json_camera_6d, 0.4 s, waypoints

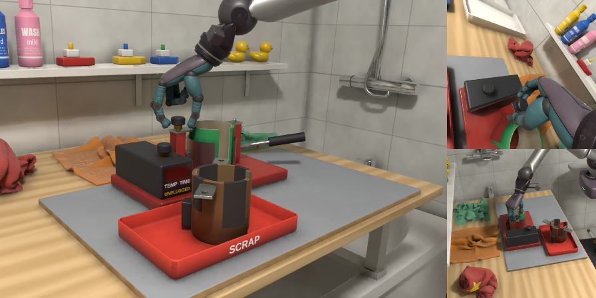R -90 -56 840, -2 96 27, -99 -5 12, 35, tips 15 22 124, 23 72 125, 6 72 125, -10 41 65, -21 38 58. Camera 324, 4 -96 -26
{"arm": {"position": [-0.090, -0.056, 0.840], "rotation": [-0.129, 0.264, -0.956, -0.991, -0.053, 0.119], "gripper": 0.035, "thumb": [0.015, 0.022, 0.124], "index": [0.023, 0.072, 0.125], "middle": [0.006, 0.072, 0.125], "ring": [-0.010, 0.041, 0.065], "little": [-0.021, 0.038, 0.058]}}

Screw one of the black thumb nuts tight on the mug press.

{"arm": {"position": [-0.092, -0.061, 0.843], "rotation": [0.693, 0.215, -0.688, -0.719, 0.157, -0.677], "gripper": 0.035, "thumb": [0.014, 0.022, 0.124], "index": [0.023, 0.072, 0.125], "middle": [0.006, 0.072, 0.125], "ring": [-0.010, 0.041, 0.066], "little": [-0.021, 0.039, 0.059]}}
